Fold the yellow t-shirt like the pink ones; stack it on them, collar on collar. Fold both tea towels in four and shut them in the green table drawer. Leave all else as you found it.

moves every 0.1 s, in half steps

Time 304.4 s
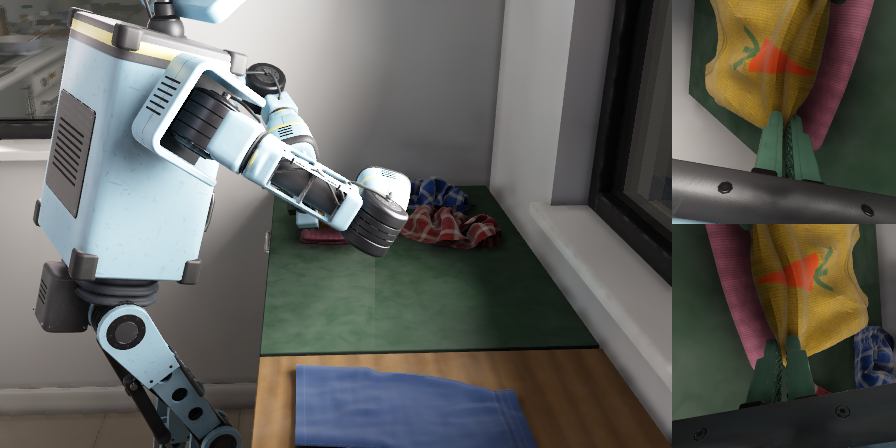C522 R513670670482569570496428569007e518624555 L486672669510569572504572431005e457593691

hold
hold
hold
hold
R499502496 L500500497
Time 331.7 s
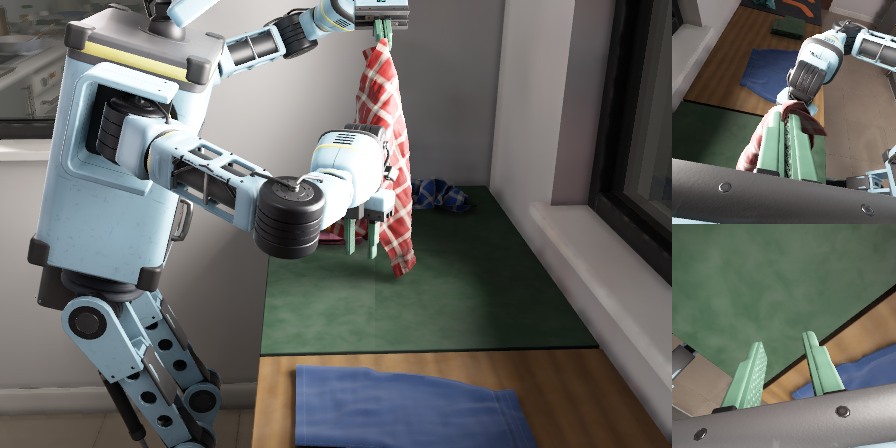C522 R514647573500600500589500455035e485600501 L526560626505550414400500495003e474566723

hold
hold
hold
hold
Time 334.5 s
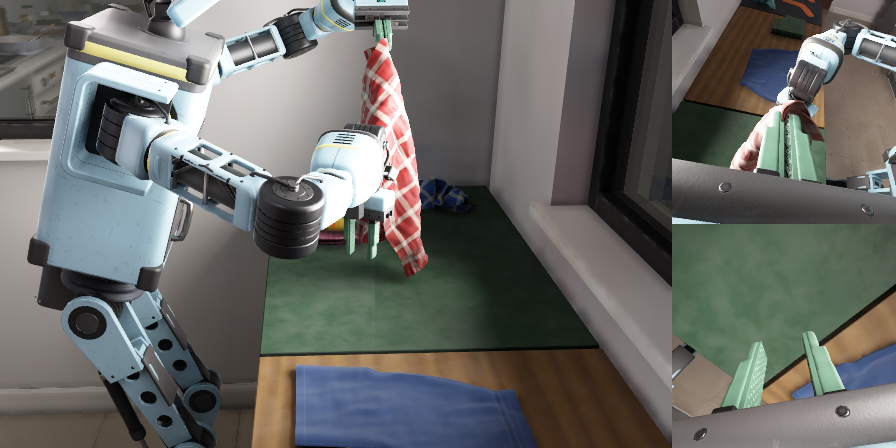C522 R514647573500600500589500455035e485600501 L526560626505550414400500495003e474566723

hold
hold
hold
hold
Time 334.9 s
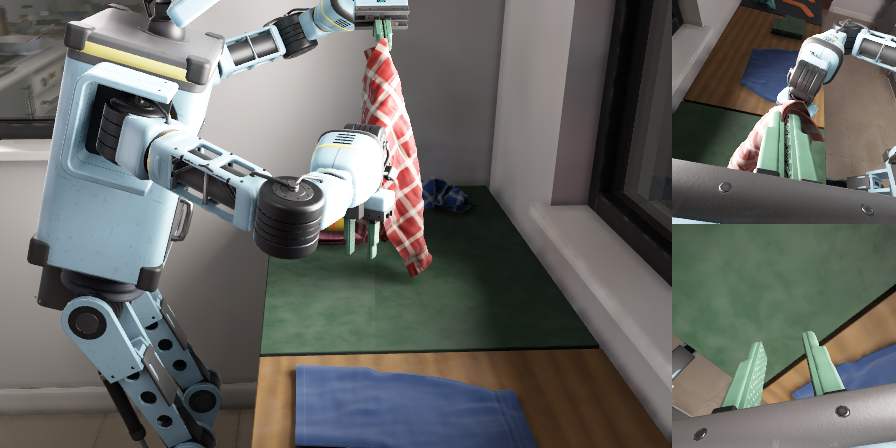C522 R514647573500600500589500455035e485600501 L526560626505550414400500495003e474566723

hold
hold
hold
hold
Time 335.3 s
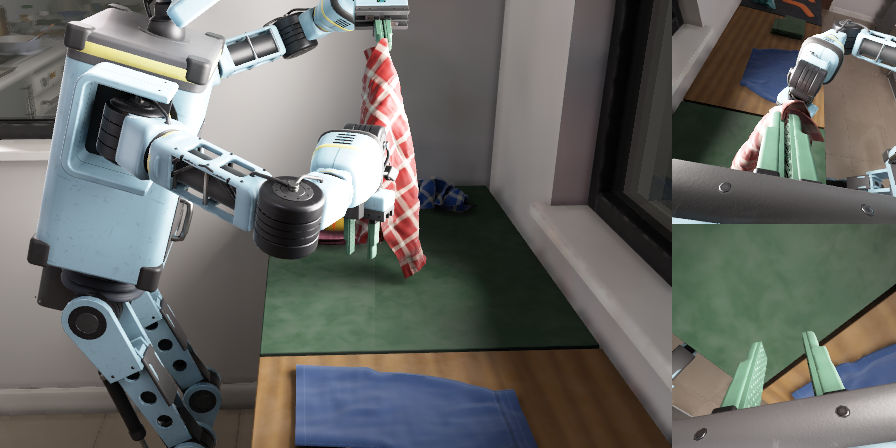C522 R514647573500600500589500455035e485600501 L526560626505550414400500495003e474566723

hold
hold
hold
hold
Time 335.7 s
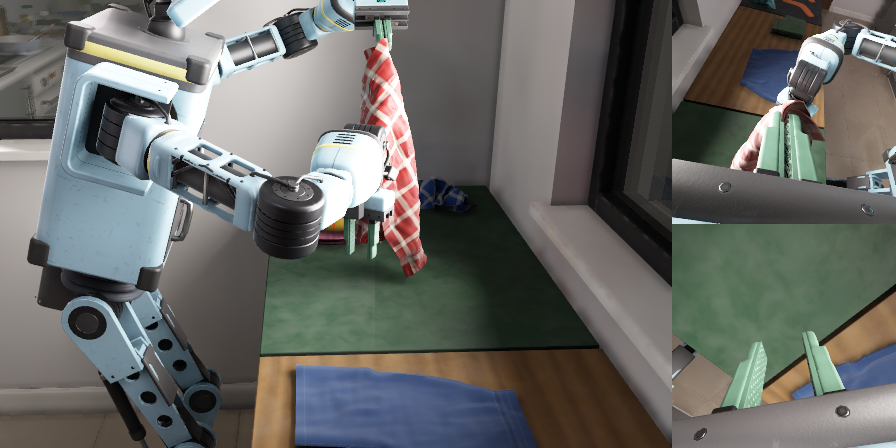C522 R514647573500600500589500455035e485600501 L526560626505550414400500495003e474566723

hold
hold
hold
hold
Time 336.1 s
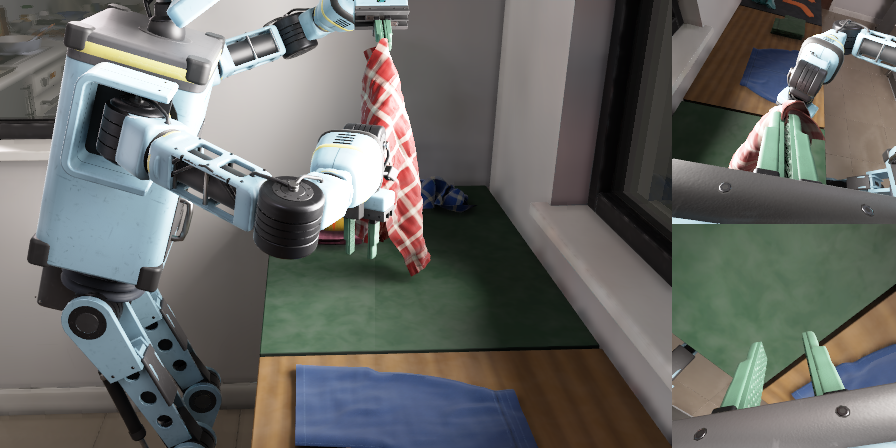C522 R514647573500600500589500455035e485600501 L526560626505550414400500495003e474566723

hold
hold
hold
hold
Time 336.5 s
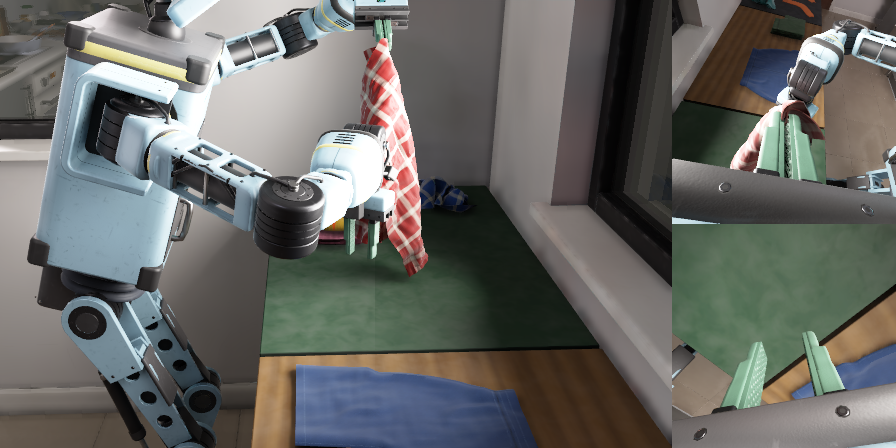C522 R514647573500600500589500455035e485600501 L526560626505550414400500495003e474566723

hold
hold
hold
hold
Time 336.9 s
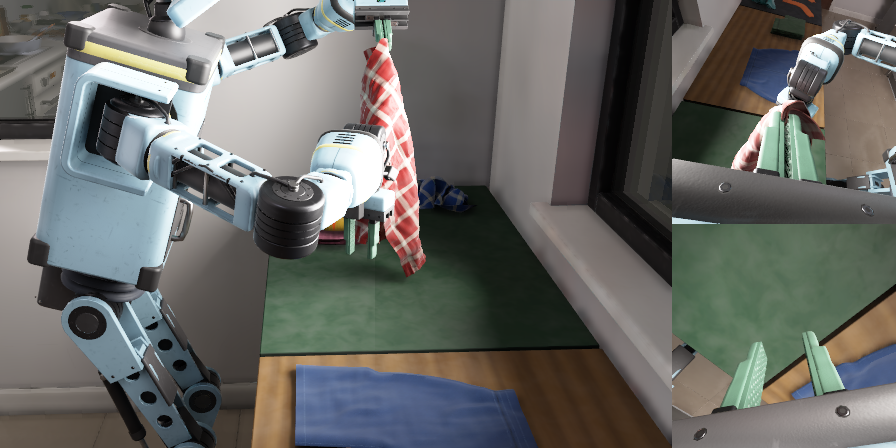C522 R514647573500600500589500455035e485600501 L526560626505550414400500495003e474566723

R499494501511500494503 L504498501499492501500
R499490504525498488506 L509496503499486501500
R496488504530498487500 L509494503499482499500
R496488504530498487500 L509496506500482500500
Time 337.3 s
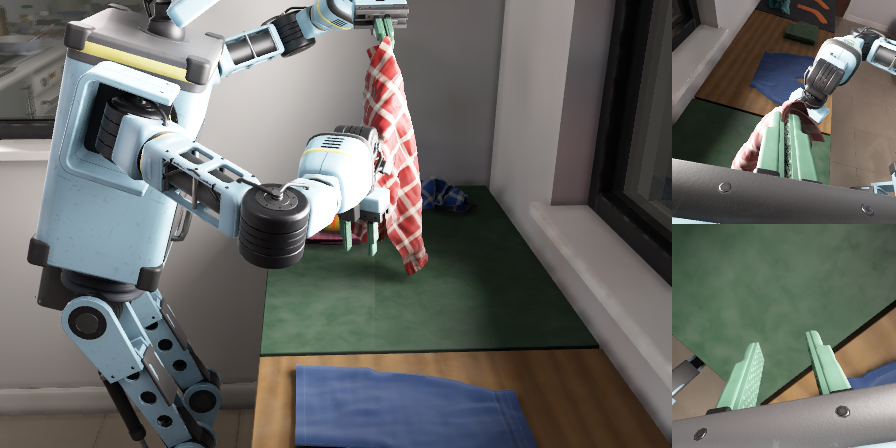C522 R513645574507598517590501456041e480601495 L527559627514550414401500484003e473565724

R497486506530498487500 L510496507500482500500
R497486506530498487505 L511496505500482500500
R496486504530498487500 L511496505500482500500
R496486504530498487503 L511498505500480500500
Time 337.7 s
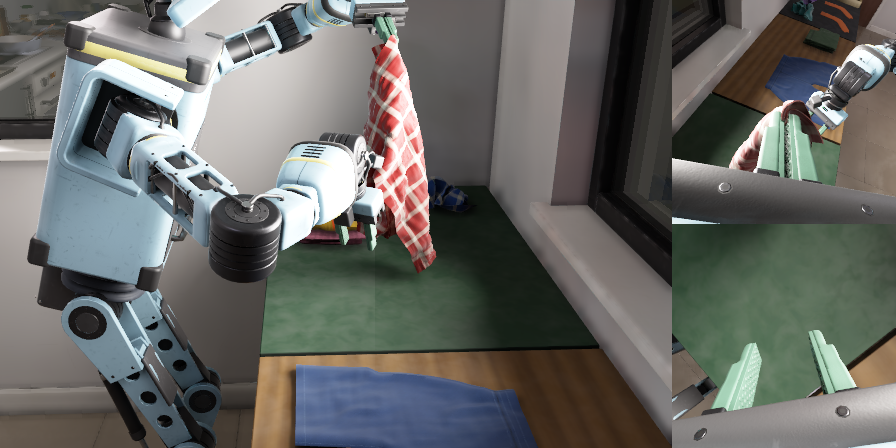C522 R512642575517591538591501458049e471602486 L530558628525550417404500471003e470563727

R496486504530498487500 L509496506500480500500e485478510
R496486504530498487503 L509496506500482500500
R497484503530498487500 L510496507500482500500
R497482503530496487500 L510494507500482500500
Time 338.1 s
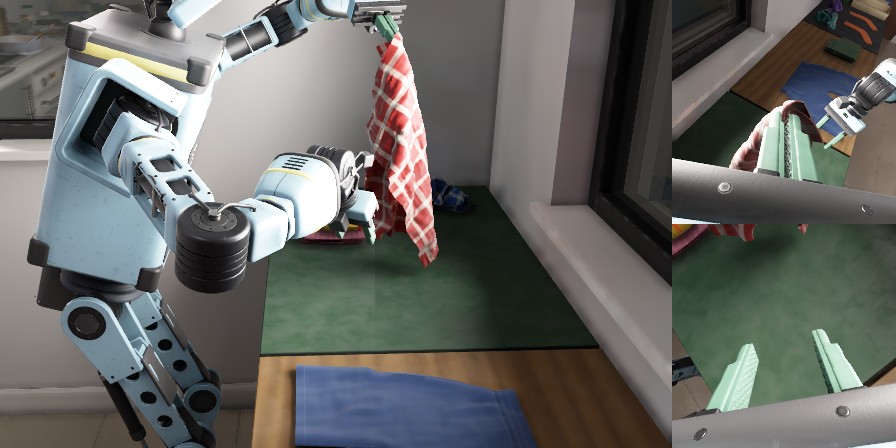C522 R512639576524579557591501460052e461602478 L532557629536550421409500458003e467560728

R496484504530498487500 L510496507500482500500
R496484504530498487505 L509496506500482500500
R494482503530498487500 L511498505500482500500
R494482503530498487503 L510496507500482500500
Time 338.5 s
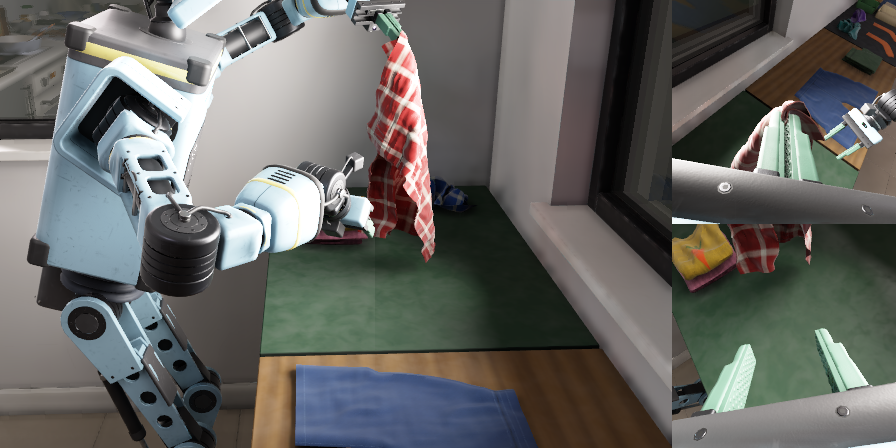C522 R511635576530562573592501461060e451600473 L534557630546550427415500447003e465557729

R494482503530498487500 L510496507500482500500
R496482501527498487500 L509496506500482500500
R497488500517498491500 L504498504500488500500
R500496500
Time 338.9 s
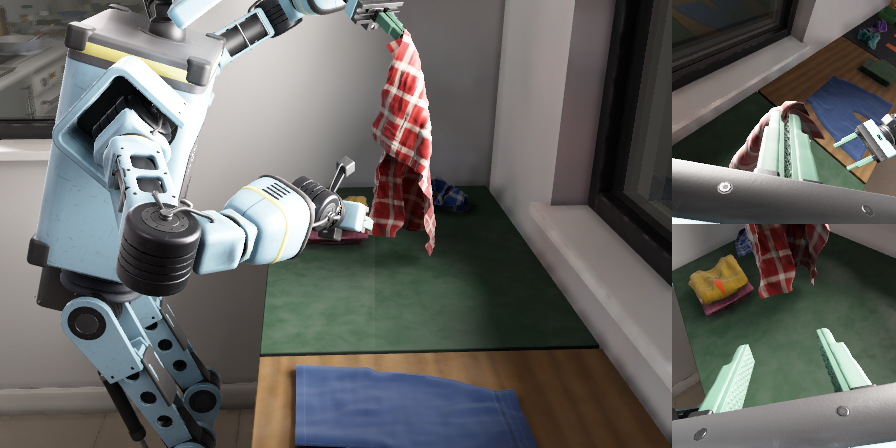C522 R510632576533547582593500463060e445599470 L535556631554550432421500438003e464554729

hold
hold
hold
L500500500
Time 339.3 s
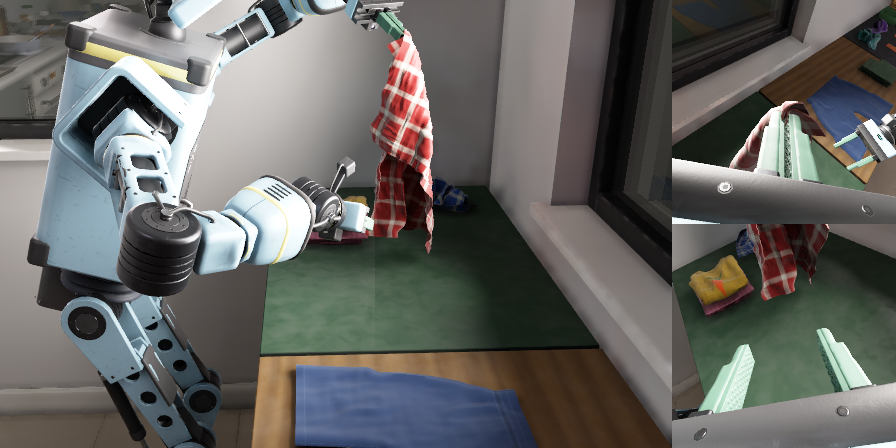C522 R510632576533547582593500463060e445599470 L535556632554550432421500438003e464554729

hold
hold
hold
hold
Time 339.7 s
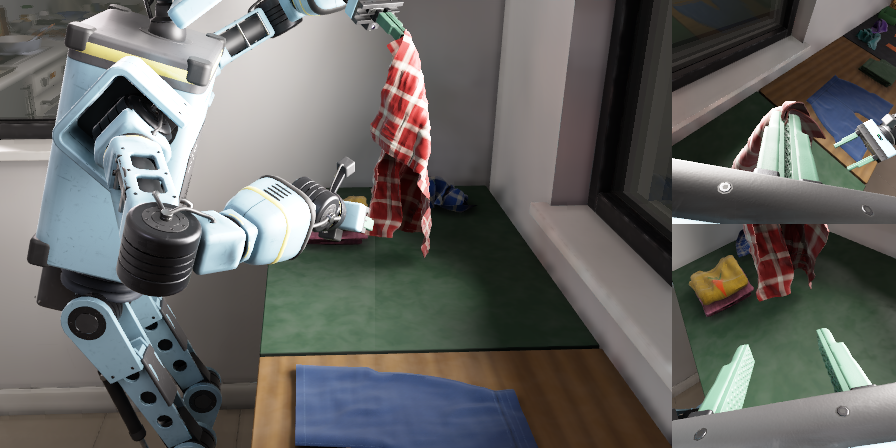C522 R510632576533547582593500463060e445599470 L536556632554550432421500438003e464554729

hold
hold
hold
hold
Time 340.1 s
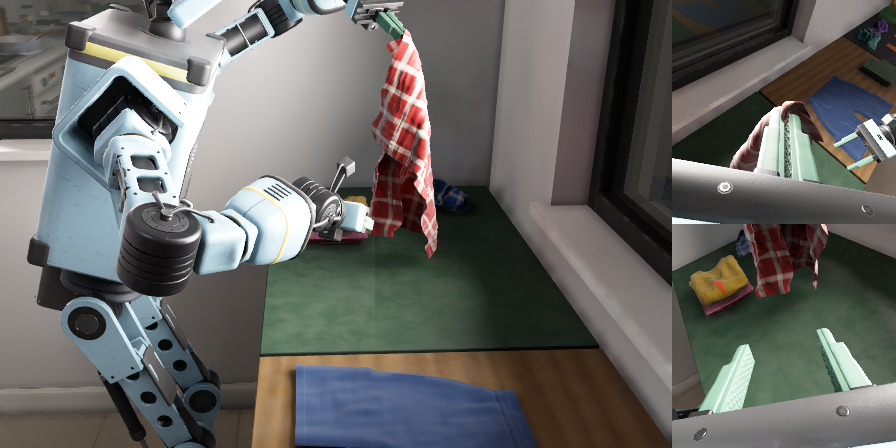C522 R510632576533547582593500463060e445599470 L536556632554550432421500438003e464554729

hold
hold
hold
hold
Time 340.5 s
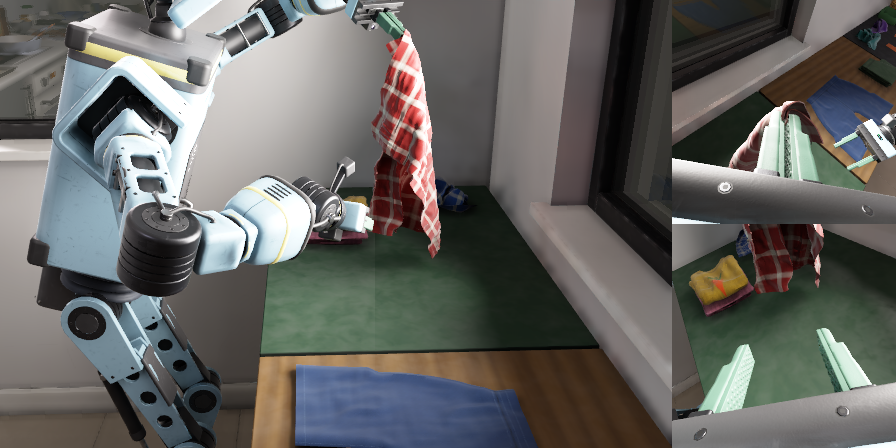C522 R510632576533547582593500463060e445599470 L536556632554550432421500438003e464554729

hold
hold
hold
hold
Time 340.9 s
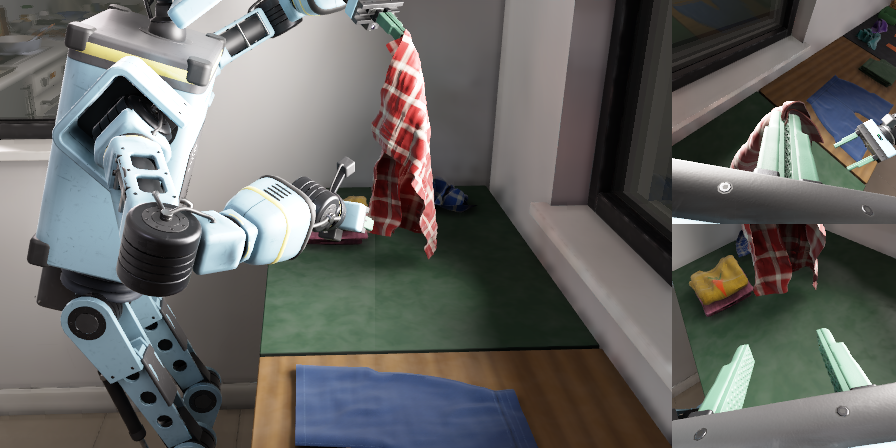C522 R510632576533547582593500463060e445599470 L536556632554550432421500438003e464554729

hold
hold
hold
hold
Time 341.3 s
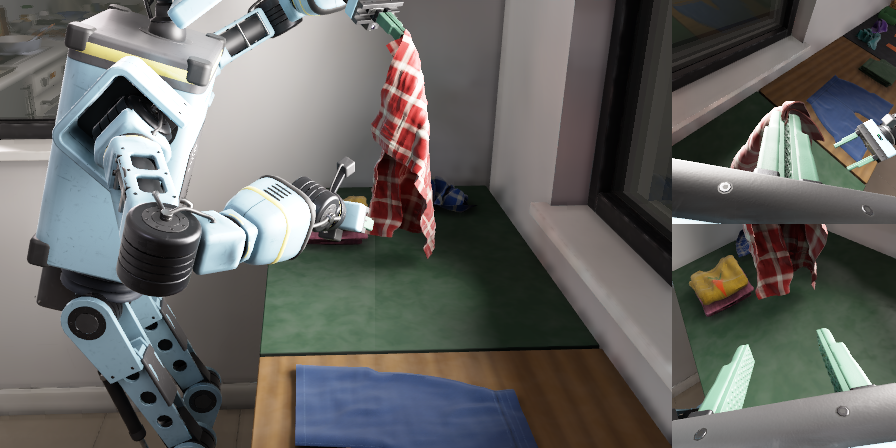C522 R510632576533547582593500463060e445599470 L536556632554550432421500438003e464554729

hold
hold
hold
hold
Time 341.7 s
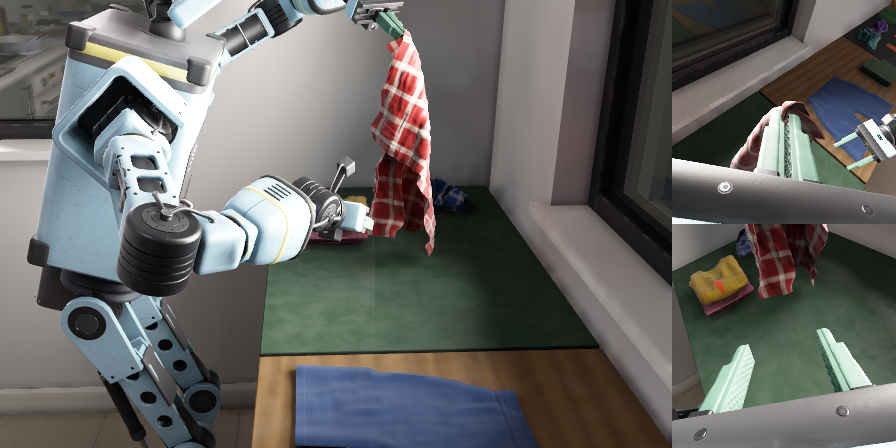C522 R510632576533547582593500463060e445599470 L536556632554550432421500438003e464554729

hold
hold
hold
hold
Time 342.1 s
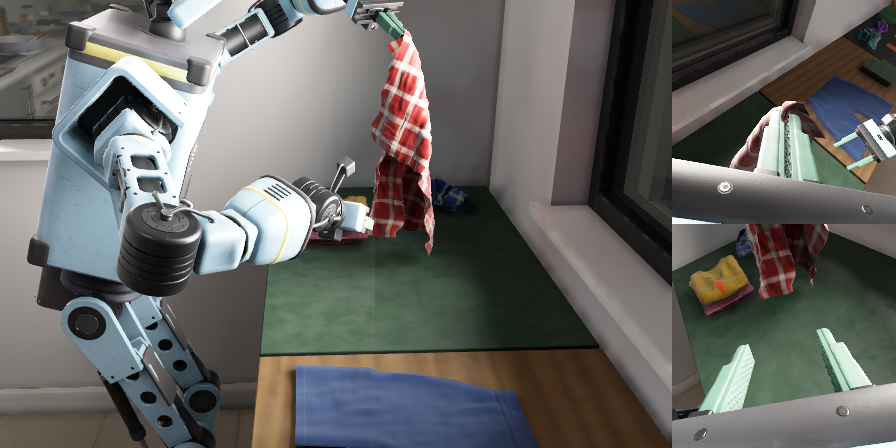C522 R510632576533547582593500463060e445599470 L536556632554550432421500438003e464554729

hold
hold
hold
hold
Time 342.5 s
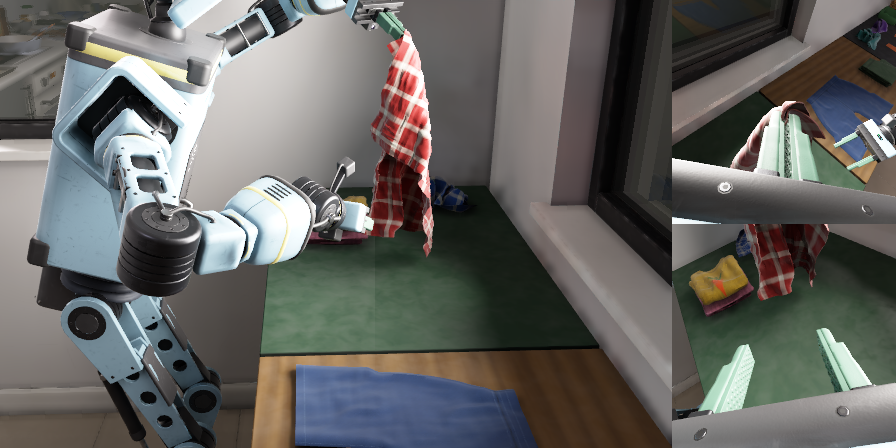C522 R510632576533547582593500463060e445599470 L536556632554550432421500438003e464554729

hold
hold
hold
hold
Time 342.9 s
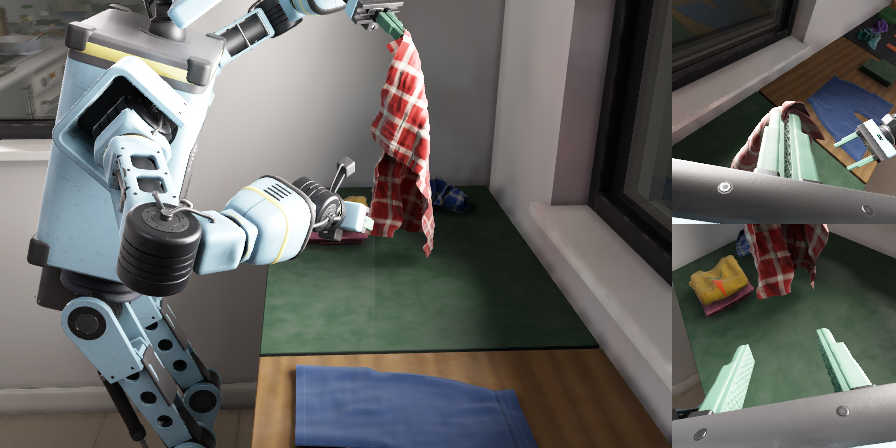C522 R510632576533547582593500463060e445599470 L536556632554550432421500438003e464554729

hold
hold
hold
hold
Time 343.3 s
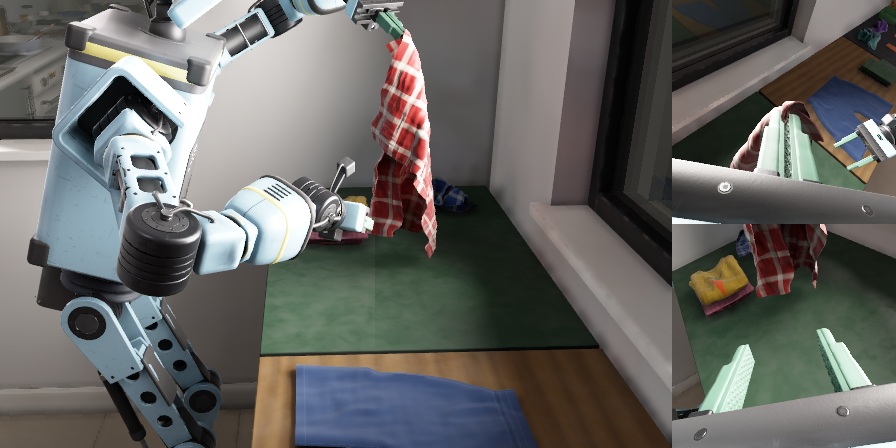C522 R510632576533547582593500463060e445599470 L536556632554550432421500438003e464554729

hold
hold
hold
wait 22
R500500503501502499500 L503500500500492500500
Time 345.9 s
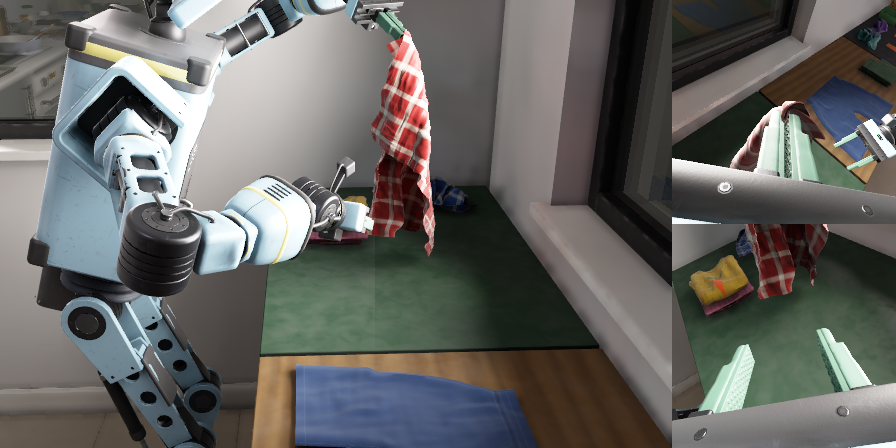C522 R510632576533547582593500463060e445599470 L536556632554550432422500438003e464554729

R503502506501504499500 L504500499500486500500
R502502507501506501500 L503500497500482500500e493476496
R503500506501506501500 L503500500500482500500
R503500506501504499500 L503498500500482500500
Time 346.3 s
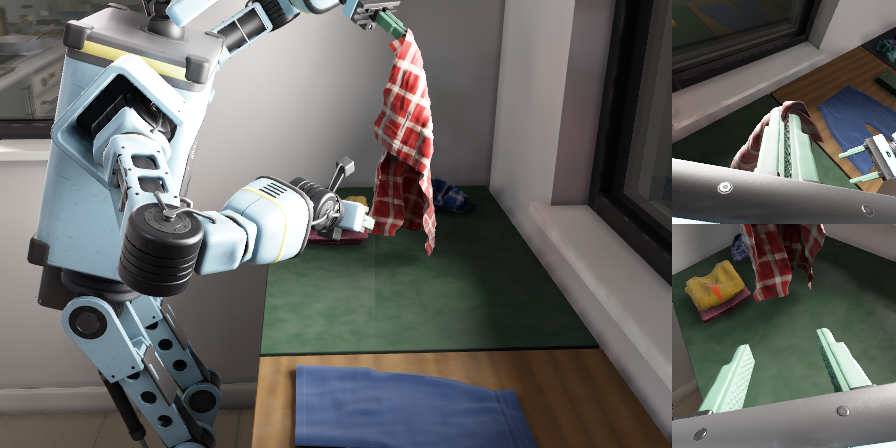C522 R510632578536546581591500459060e445599470 L536556632562550440430500428003e463550728

R502504507501504499500 L506504500500482500500
R502500507501504499500 L504500499500480500500
R503500506501504499500 L504500499500482500500
R503500506500506500500 L503498500500482500500e500480486
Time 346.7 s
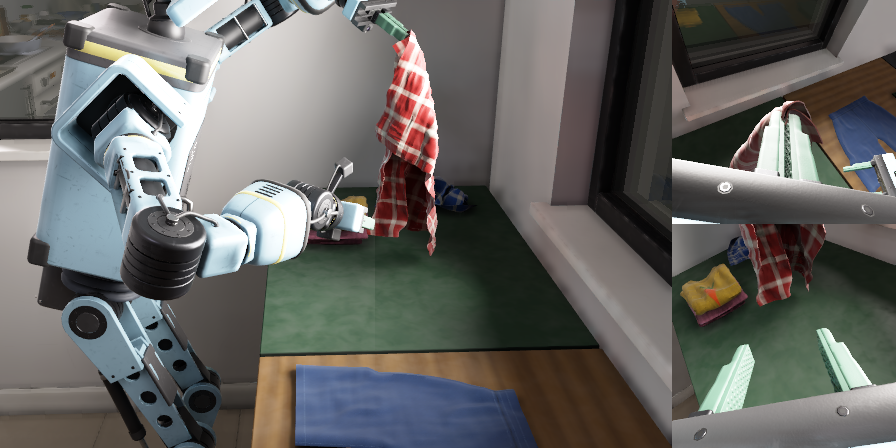C522 R511633579539545580590500456060e446601471 L537556631570550449441500419003e463546726

R500500506500506500500 L504500501500482500500
R500500506501504499500 L506500500500482500500
R503500506501504499500 L506496500500482500500
R503502506500506500500 L506502500500482500500
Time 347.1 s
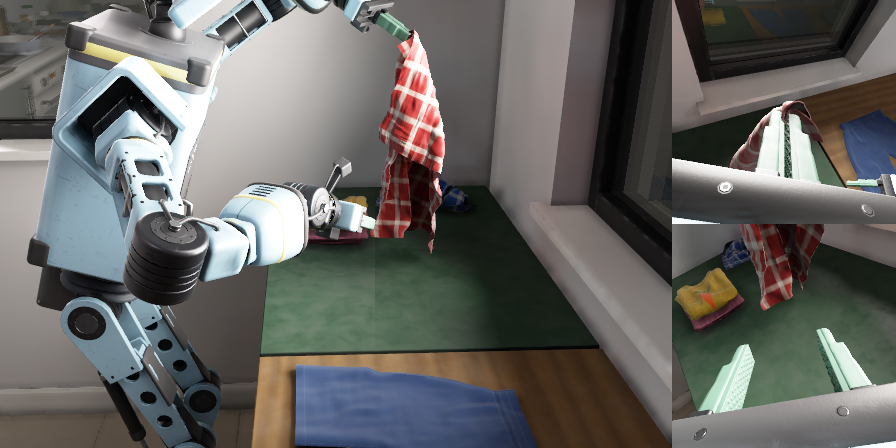C522 R511633581542544579588500453060e447603471 L539556631576550458452500412003e463543723

R502502507500506500500 L504500501500482500500
R500502506501504499500 L504500501500482500500e500476480
R500500506501504499500 L504500499500482500500
R500500506501504499500 L504500499500482500500
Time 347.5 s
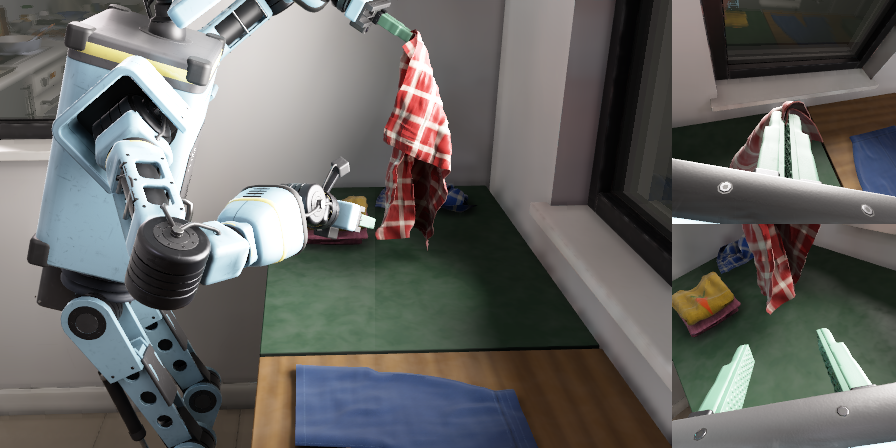C522 R511633582545544578587499450060e447605472 L539556631581550469464500407003e464539719

R502502507501504499500 L504502501501482501500
R502500507500504500500 L506500503500480500500
R500502506501506501500 L504498501500480500500
R500502506 L506498500501482499500
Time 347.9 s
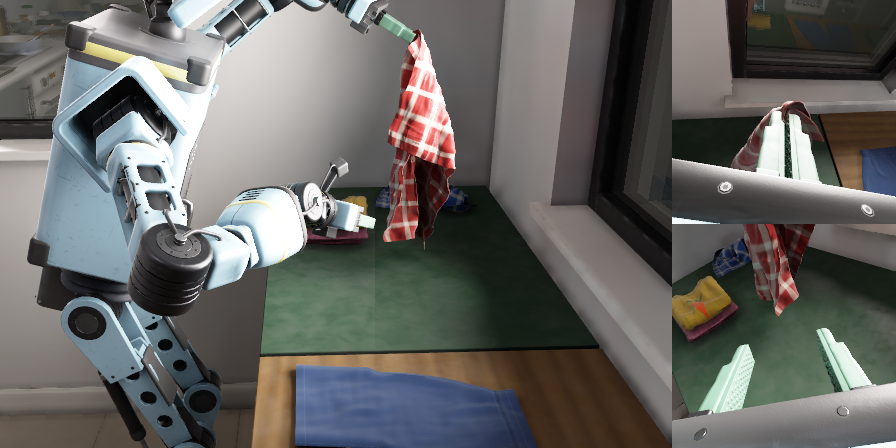C522 R511633583548543577585500447060e447608473 L541556632584550481478500403003e465536715

R500500506501504499500 L506498500501482499500
R502500507501504499500 L504500501500482500500
R502500507501506499500 L504500501500482500500
R500500506 L504500501500482500500
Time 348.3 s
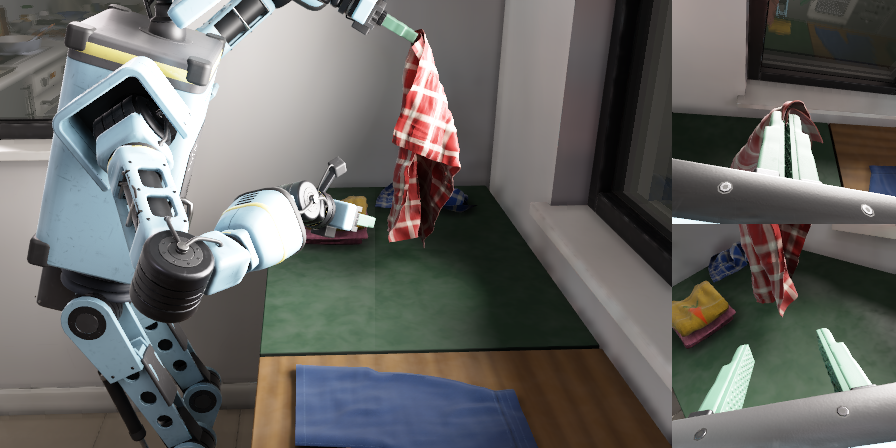C522 R512633585551542575583500444060e447611474 L542556632586550492491500400003e467533709

R500502506500504500500 L504500501500482500500
R500500506500506500500 L504500501500482500500
R502500507501506499500 L504500501500482500500
R502500507501504499500 L504500499500482500500
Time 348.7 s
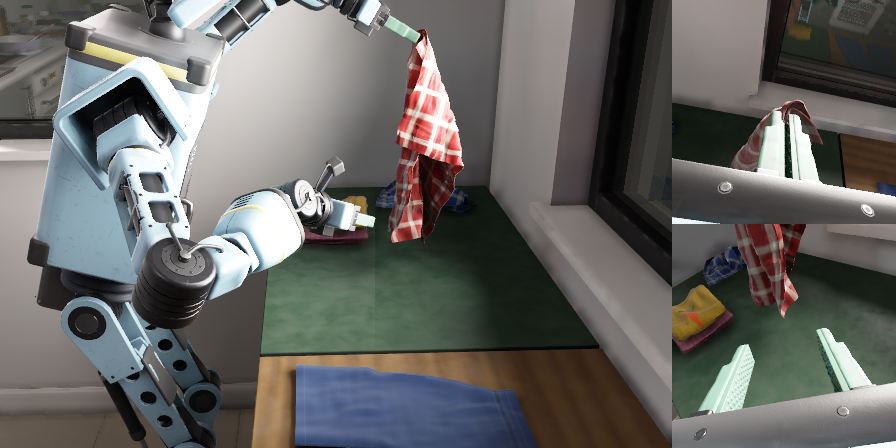C522 R512634586554541574581500441060e447614476 L543556632587550504504500400003e468531704

R500502506501504499500 L506500500500482500500
R500502506501504499500 L506506500500482500500
R499500507501504499500 L504512501500482500500e505492472
R499498507501504499500e503510506 L506520503500484500500e507494473
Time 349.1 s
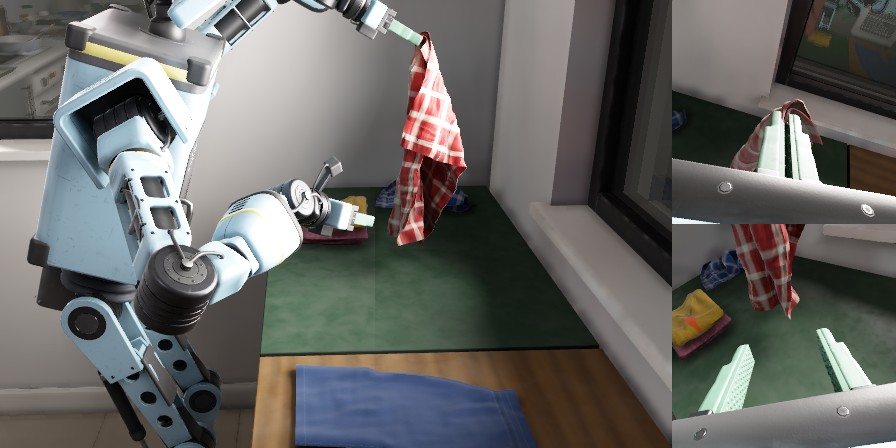C522 R512634587556540572579500439060e447618478 L544558632585550515517500401003e470529697

R500500506503504500500e501508504 L506524500500484500500
R500500506501504499500 L506526500500486500500
R500502506501504499500 L506526500500488500500
R500500506 L507526501500488500500
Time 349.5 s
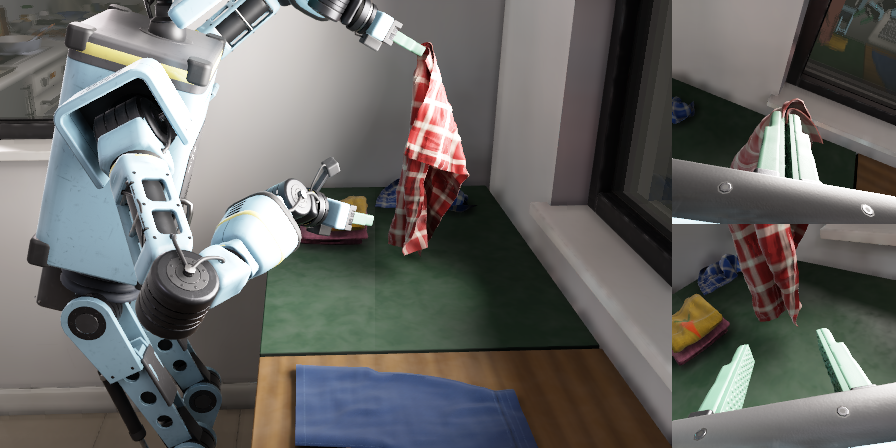C522 R512634589559538571577500436060e447620479 L545563632583550524527500404003e472530693

R499500504501502499500 L506524500500488500500
L503514500
hold
hold
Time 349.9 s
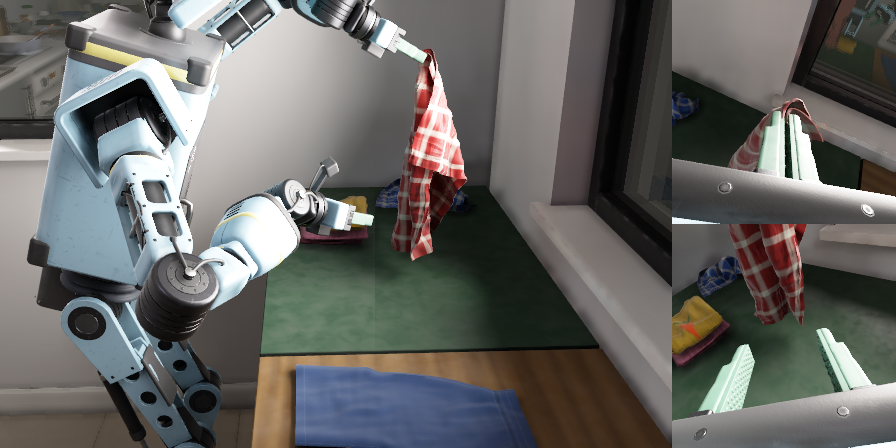C522 R512634589559537571577500436060e447621480 L546566632582550527531500405003e474531690

hold
R501500501
hold
R500500500
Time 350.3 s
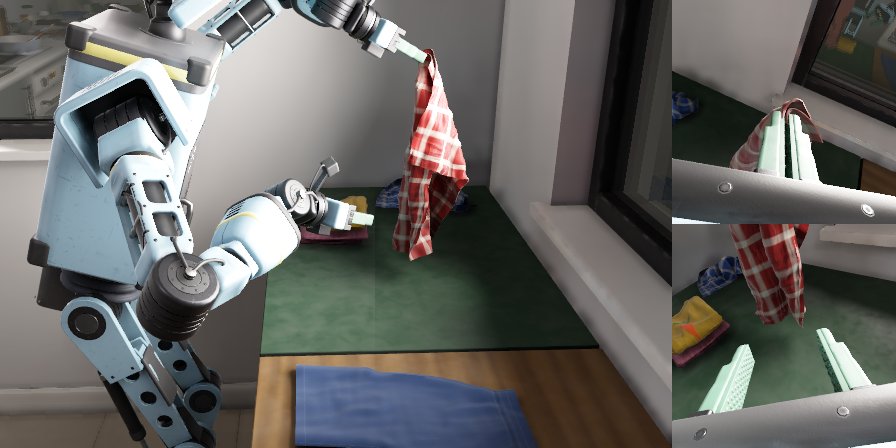C522 R512634589559537571577500436060e447621480 L546566632582550527531500405003e474531690

L500500500
hold
hold
hold
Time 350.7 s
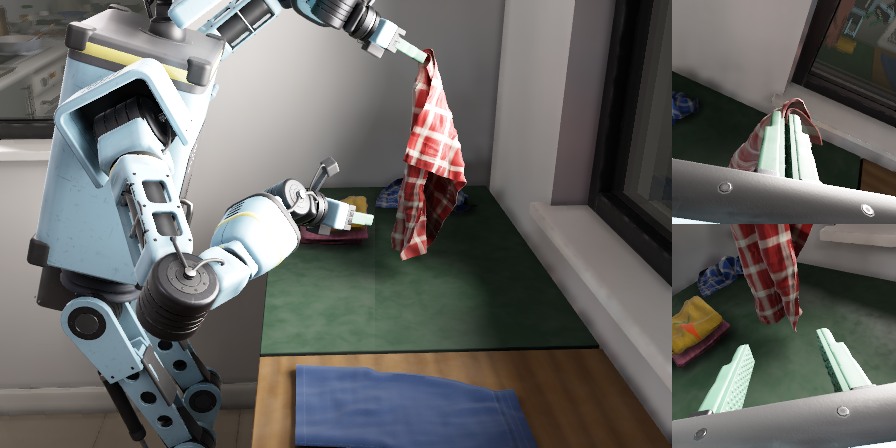C522 R512634589559537571577500436060e447621480 L546566632582550527531500405003e474531690

hold
hold
hold
hold
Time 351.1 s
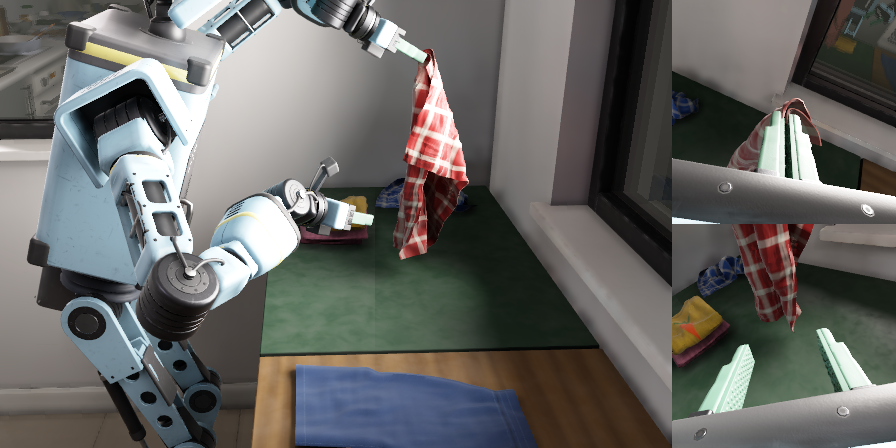C522 R512634589559537571577500436060e447621480 L546566632582550527531500405003e474531690

hold
hold
hold
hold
